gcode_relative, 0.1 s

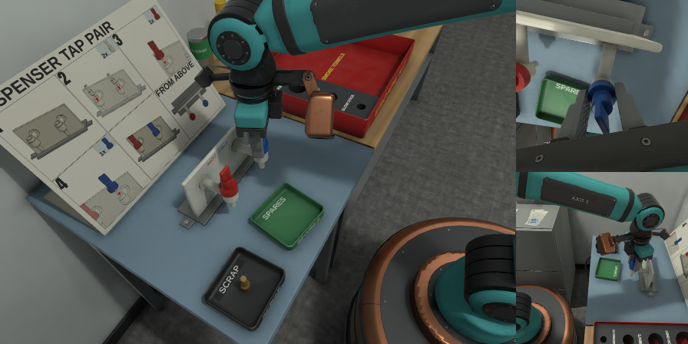R 555 70 109, 0 -1 -100, 38 -93 0, 32. Camera 307 434 577, 36 -51 -78, -87 -49 -8

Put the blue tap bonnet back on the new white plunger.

G91 G1 X0.2 Y0.3 Z-0.3 A0.0 B0.0 C0.0 S43.7
